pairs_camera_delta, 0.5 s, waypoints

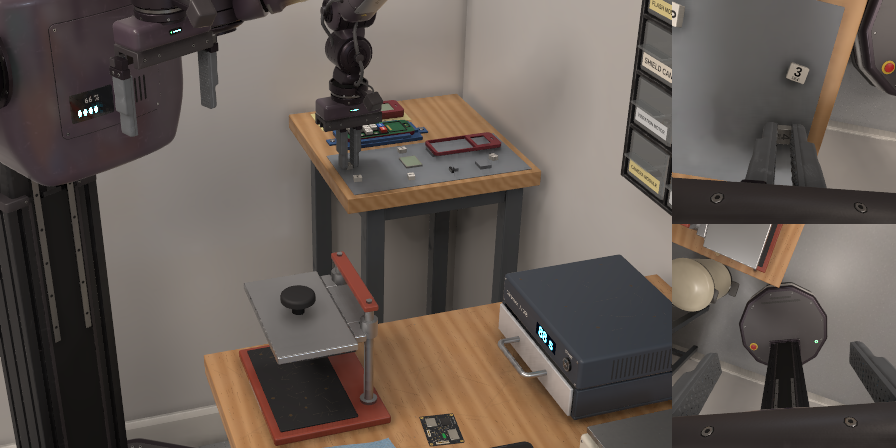R -202 -138 1364, 1 88 47, -71 34 -62, 110. L 23 -117 2038, 1 88 47, -92 19 -35, 11. Base. Camera 880, -1 -88 -47

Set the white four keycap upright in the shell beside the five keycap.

R: position x=+0 y=+0 z=+0 rotation rx=+0.0 ry=+0.0 rz=-0.1 | L: position x=+2 y=-21 z=+4 rotation rx=+0.1 ry=-13.4 rz=-7.3 grip=-3 | base forward=+0 left=+0 turn_left=+0.0
